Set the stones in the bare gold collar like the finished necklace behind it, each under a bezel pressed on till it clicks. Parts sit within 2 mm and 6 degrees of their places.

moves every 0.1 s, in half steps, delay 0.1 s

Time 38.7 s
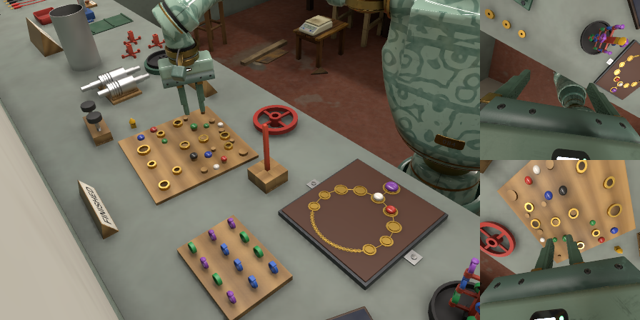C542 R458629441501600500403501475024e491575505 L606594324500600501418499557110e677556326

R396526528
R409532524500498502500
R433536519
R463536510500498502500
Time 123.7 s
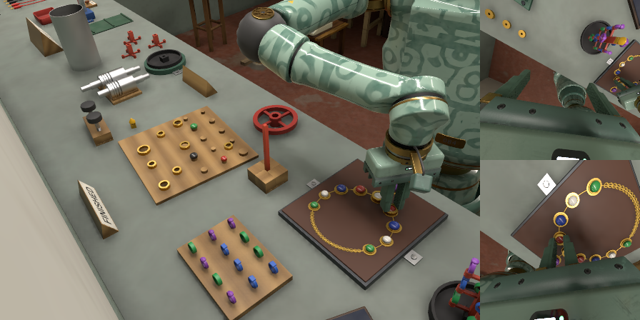C542 R554642372500600500401500484014e501577419 L606594324500600501418499557110e677555326

R498526500
hold
hold
R498518500
R498510500
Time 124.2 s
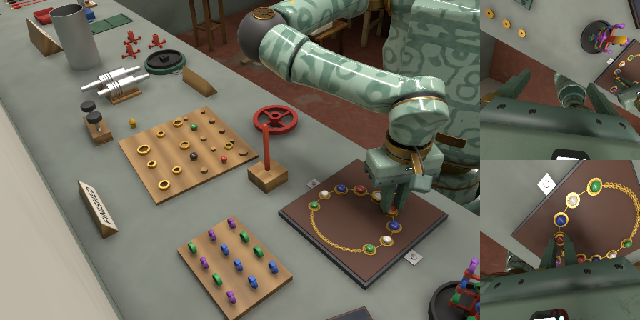C542 R555642372500600500401500484014e501577419 L606594324500600501418499557110e677556326

R498500500500500500500
R500490500
R500486500
hold
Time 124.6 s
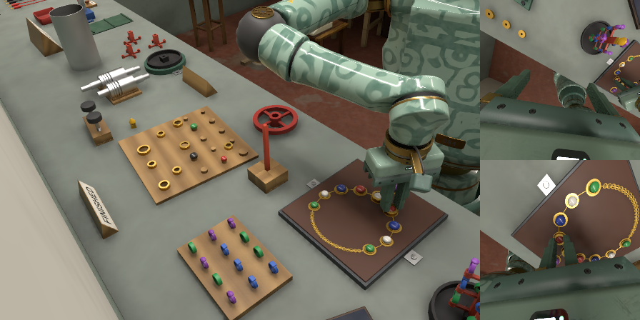C542 R554641372500600500401500484014e500576419 L606595324500600501418499557110e677556326

hold
hold
R490482503500500500518
R477466505
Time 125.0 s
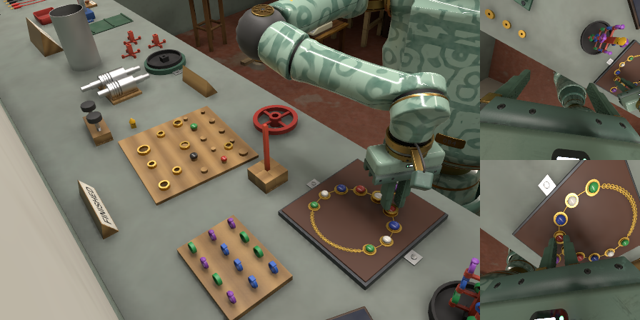C542 R554640372500600500401500484014e500575419 L606594324500600501418499557110e677555326

R452458513
R429460518
R413466522e456492565
R403472525
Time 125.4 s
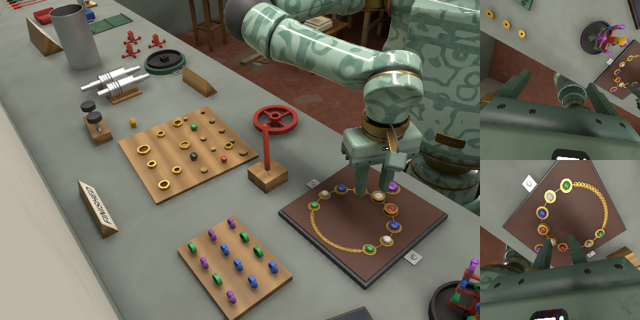C542 R542632375500600500401500484032e495570426 L606594324500600501418499557110e677556326

R398478527
R396480526
R396488526
R395492524
